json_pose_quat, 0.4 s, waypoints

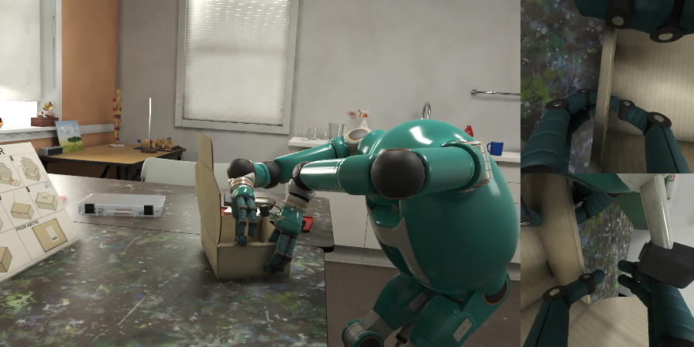R 585 132 851, 16 84 -52, -2 53 85, 18, tips 0 -12 142, 12 23 147, -12 23 146. L 512 113 773, 38 7 -92, 4 -100 -7, 4, tips 0 10 141, 12 -11 144, -12 -12 144. Base. Camera 854 1056 1144, -30 -94 -15, -95 30 6
{"right": {"position": [0.585, 0.132, 0.851], "rotation": [0.075, 0.030, 0.872, 0.483], "gripper": 0.018, "thumb": [0.000, -0.012, 0.142], "index": [0.012, 0.023, 0.147], "middle": [-0.012, 0.023, 0.146]}, "left": {"position": [0.512, 0.113, 0.773], "rotation": [0.036, -0.980, -0.012, -0.194], "gripper": 0.004, "thumb": [0.000, 0.010, 0.141], "index": [0.012, -0.011, 0.144], "middle": [-0.012, -0.012, 0.144]}, "base": [0.000, 0.000, 0.000]}

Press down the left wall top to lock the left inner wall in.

{"right": {"position": [0.585, 0.133, 0.837], "rotation": [0.070, 0.031, 0.873, 0.482], "gripper": 0.047, "thumb": [0.000, -0.043, 0.148], "index": [0.012, 0.022, 0.146], "middle": [-0.012, 0.022, 0.146]}, "left": {"position": [0.511, 0.110, 0.766], "rotation": [0.032, -0.982, -0.009, -0.186], "gripper": 0.000, "thumb": [0.000, 0.002, 0.138], "index": [0.012, 0.000, 0.140], "middle": [-0.012, 0.001, 0.139]}}
